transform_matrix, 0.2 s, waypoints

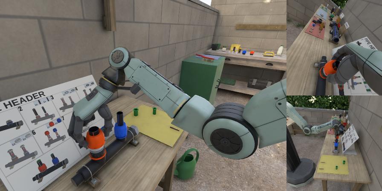R 663 196 143, 0 0 -100, 22 98 0, 52, tips 20 18 148, 31 89 150, 8 89 150, -13 52 67. Base. Camera 287 359 475, 63 -65 -43, -71 -70 2
matrix: -0.976 0.219 -0.004 0.663 0.219 0.976 0.001 0.196 0.004 0.000 -1.000 0.143; gripper: 0.052; thumb: 0.020 0.018 0.148; index: 0.031 0.089 0.150; middle: 0.008 0.089 0.150; ring: -0.013 0.052 0.067
base: 0.000 0.000 0.000

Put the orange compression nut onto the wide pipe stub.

matrix: -0.990 0.141 -0.004 0.662 0.141 0.990 0.001 0.196 0.004 0.000 -1.000 0.134; gripper: 0.038; thumb: 0.020 0.031 0.147; index: 0.030 0.084 0.149; middle: 0.008 0.082 0.148
